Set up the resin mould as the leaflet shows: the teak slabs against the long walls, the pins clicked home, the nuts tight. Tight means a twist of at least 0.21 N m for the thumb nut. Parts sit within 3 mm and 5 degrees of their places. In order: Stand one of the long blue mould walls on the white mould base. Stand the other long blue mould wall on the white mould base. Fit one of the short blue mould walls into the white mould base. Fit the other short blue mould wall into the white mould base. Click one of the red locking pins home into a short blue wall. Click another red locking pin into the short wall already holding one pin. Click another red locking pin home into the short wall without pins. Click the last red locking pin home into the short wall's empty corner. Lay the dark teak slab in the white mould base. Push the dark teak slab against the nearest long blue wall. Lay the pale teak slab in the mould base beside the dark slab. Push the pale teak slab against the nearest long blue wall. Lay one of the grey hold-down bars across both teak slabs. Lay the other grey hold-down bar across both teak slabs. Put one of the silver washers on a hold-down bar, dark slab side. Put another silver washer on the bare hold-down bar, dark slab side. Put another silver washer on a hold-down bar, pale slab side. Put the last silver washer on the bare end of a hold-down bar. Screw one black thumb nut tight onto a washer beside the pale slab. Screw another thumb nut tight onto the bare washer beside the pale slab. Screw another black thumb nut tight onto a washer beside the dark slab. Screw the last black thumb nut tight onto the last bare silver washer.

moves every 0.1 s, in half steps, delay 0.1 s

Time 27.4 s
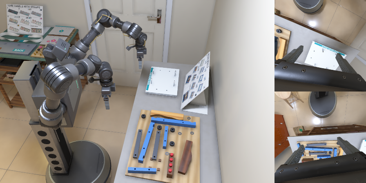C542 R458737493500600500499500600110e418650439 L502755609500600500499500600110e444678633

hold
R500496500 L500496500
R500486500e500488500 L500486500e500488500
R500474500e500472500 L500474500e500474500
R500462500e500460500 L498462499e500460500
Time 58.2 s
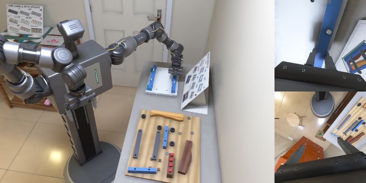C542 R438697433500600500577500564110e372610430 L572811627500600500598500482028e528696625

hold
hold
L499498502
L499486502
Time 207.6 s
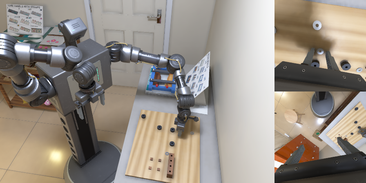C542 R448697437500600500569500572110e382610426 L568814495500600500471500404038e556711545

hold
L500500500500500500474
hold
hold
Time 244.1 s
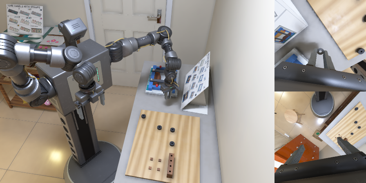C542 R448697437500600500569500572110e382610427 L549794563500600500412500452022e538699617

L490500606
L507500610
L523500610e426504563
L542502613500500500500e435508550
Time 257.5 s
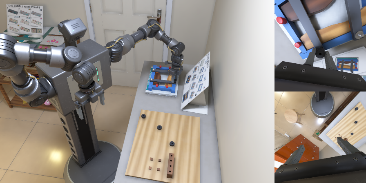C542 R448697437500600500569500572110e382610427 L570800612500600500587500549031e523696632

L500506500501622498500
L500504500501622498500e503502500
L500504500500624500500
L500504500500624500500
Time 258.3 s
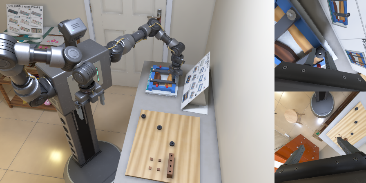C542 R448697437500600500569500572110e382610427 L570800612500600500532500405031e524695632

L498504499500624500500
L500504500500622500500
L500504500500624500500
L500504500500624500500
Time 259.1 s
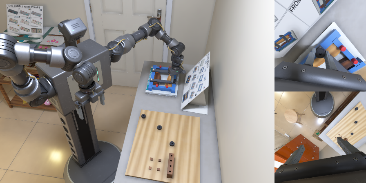C542 R448697437500600500569500572110e382610427 L570800612500600500400500491031e524694631

L500504500500554500500
L500504500500522500510
hold
hold
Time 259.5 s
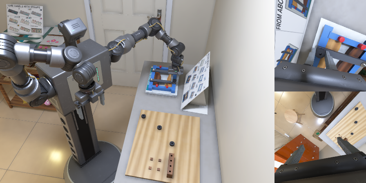C542 R448697437500600500569500572110e382610427 L570800612500600500400500508040e524694631

hold
L500498500500494500500
L498498499500460500500
L498498499500424500500
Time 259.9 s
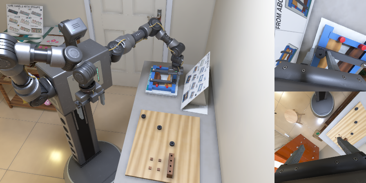C542 R448697437500600500569500572110e382610427 L570800612500600500400500497041e524694631

L500500500500396500500
L500500500500384500500
L500500500500380500500e496508505
L500500500500378500500
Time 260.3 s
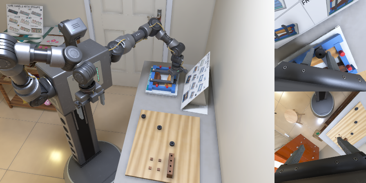C542 R448697437500600500569500572110e382610427 L570801612500600500441500419041e524694631

L500500500500378500500
L497500500500378500500
L500500500500380500500
L500500500500378500500
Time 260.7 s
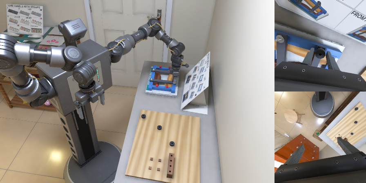C542 R448697437500600500569500572110e382611427 L570800612500600500514500401041e524695632

L500500500500378500500
L498498499500380500500e497508503
L498498499500380500500
L500500500500378500500
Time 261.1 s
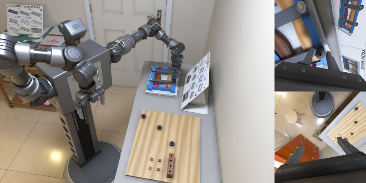C542 R448697437500600500569500572110e382611427 L570800612500600500585499448041e523696632

L500500500500380500500
L501500498500380500500
Re500498500 L500500500499378502500e499508502
L500500500499378502500
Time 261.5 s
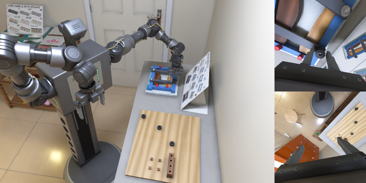C542 R448697437500600500569500572110e382611427 L570801612500600500595500533041e523696632

L500498500500382500500
L499500502502390501500
L498500499500428500500
L498500499500468500478
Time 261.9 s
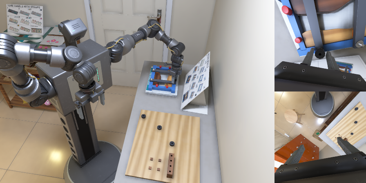C542 R448697437500600500569500572110e382610427 L570800612500600500549500587041e523697632

hold
hold
hold
L500500500500508500500
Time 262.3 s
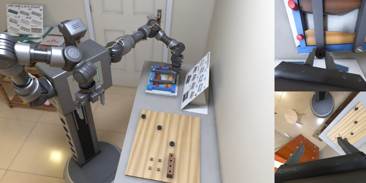C542 R448697437500600500569500572110e382610427 L570800612500600500545500589030e523697632

L500500500500540500500
L500500500500576500500
Re500498500 L500500500500602500500e499502502
L500500500500614500500
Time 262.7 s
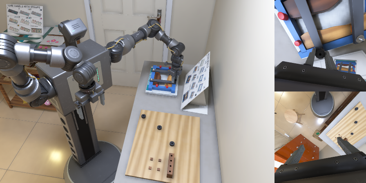C542 R448697437500600500569500572110e382610427 L570800612500600500586500550030e523697632

L500500500500620500500
L500500500500622500500
L500500500500620500500
L500500500500622500500
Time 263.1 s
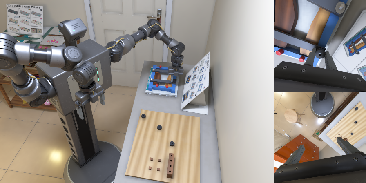C542 R448697437500600500569500572110e382610427 L570800612500600500597500477030e523696632

Re500498500 L500500500500624500500e499500502
L500500500500624500500
L500498500500622500500
L500498500500622500500
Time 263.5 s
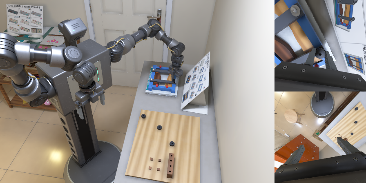C542 R448697437500600500569500572110e382610427 L570801612500600500543500410030e524695632

L500498500500622500500
L500498500500622500500
L500498500500622500500
Re500498500 L500498500500620500500e499502502
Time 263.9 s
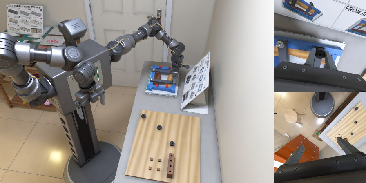C542 R448697437500600500569500572110e382610427 L570801612500600500457500410030e524694631

L500498500500620500500
L500498500500622500500
L500498500500620500500
L500498500500610500500
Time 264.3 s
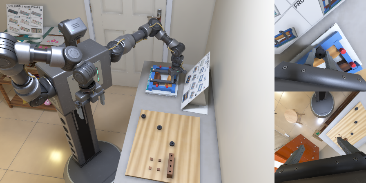C542 R448697437500600500569500572110e382610427 L570801612500600500403500474030e524694631

L500498500500572500500
L500498500500532500500
L500498500500508500500
hold
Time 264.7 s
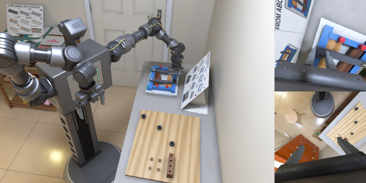C542 R448697438500600500569500572110e382610427 L570801612500600500400500507030e525694631

hold
L500498500500500500510
hold
hold
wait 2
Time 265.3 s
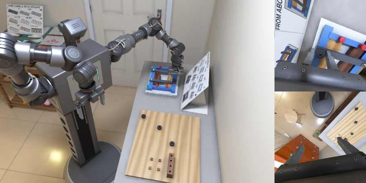C542 R448697437500600500569500572110e382610427 L570800612500600500400500507040e525693631

hold
L499500502500480500500
L499500502500442500500
L500500500500408500500
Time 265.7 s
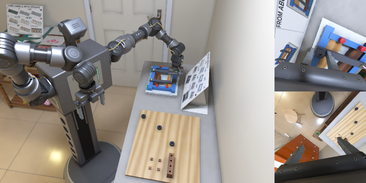C542 R448697437500600500569500572110e382610427 L570800612500600500401500489040e525693631

L498500499500390500500e498508506
L498500499500382500500
L501498498500378500500
L499500502500378500500
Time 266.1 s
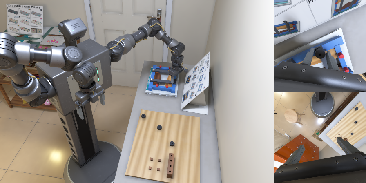C542 R448697437500600500569500572110e382610427 L570800612500600500441500419040e524695631

L500500500500378500500
L500498500500378500500
L501498498500380500500
L500500500500378500500e497510503
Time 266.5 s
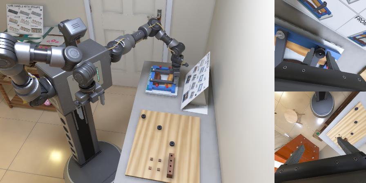C542 R448697437500600500569500572110e382610427 L570800612500600500524500403040e524695632

L498500499500378500500
L498500499500378500500
L499500502500378500500
L500500500500380500500
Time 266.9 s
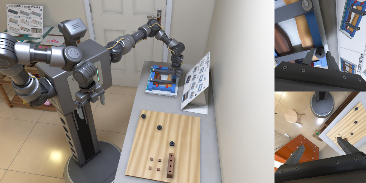C542 R448697438500600500569500572110e382610427 L570801612500600500591500458040e523696632

L500498500500380500500
L498498499500378500500e498508499
L500500500499378502500
L500500500499380502500
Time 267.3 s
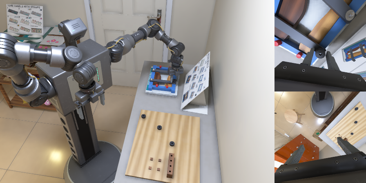C542 R448697437500600500569500572110e382610427 L570800612500600500591500543040e523696632

L500500500500378500500
L500500500500378500500e499510502
L500500500500378500500
L500498500500380500500
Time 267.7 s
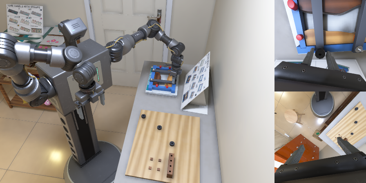C542 R448697437500600500569500572110e382610427 L570800612500600500524500597040e522698633

L497500500499380502500
L498500499500400500500
L500500500500440500500
L500498500500472500478
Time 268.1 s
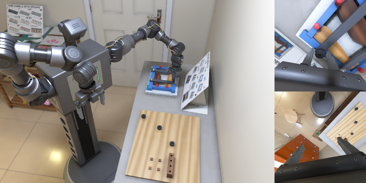C542 R448697437500600500569500572110e382610427 L570801612500600500458500591040e522698633

hold
hold
hold
L498500499500522500500
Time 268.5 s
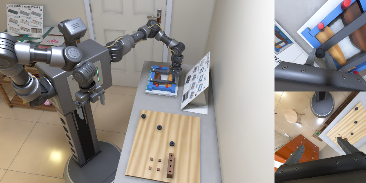C542 R448697437500600500569500572110e382610427 L570800612500600500454500589029e522698633

L498500499500558500500
L498500499500592500500e498504499
L500500500500612500500
L500500500500620500500
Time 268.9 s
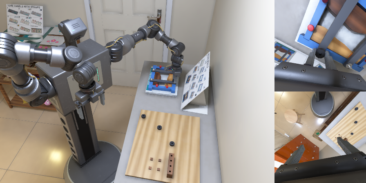C542 R448697438500600500569500572110e382610427 L570800612500600500511500599029e522698633

L500500500500620500500
L500500500500622500500
L500500500500622500500
L500500500500622500500
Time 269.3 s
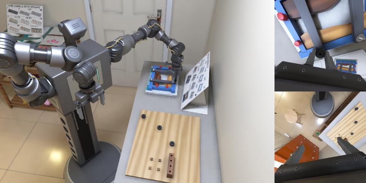C542 R448697437500600500569500572110e382610427 L570800612500600500583500555029e523696632

L500500500500622500500e503500500
L500500500500622500500
L500500500501622498500
L500500500501622498500
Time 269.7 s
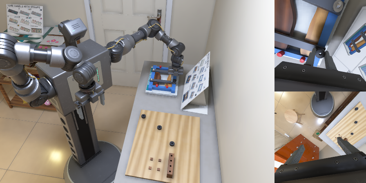C542 R448697437500600500569500572110e382610427 L570800612500600500596500471029e523696632

L500500500500620500500
Re500498500 L500500500500622500500e499500502
L500498500500622500500
L500498500500622500500
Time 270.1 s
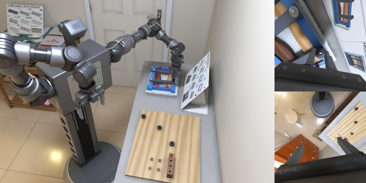C542 R448697437500600500569500572110e382610427 L570801612500600500539500408029e524695632

L500498500500622500500
L500498500500622500500
L500498500500622500500
L500498500498622499500e499500502
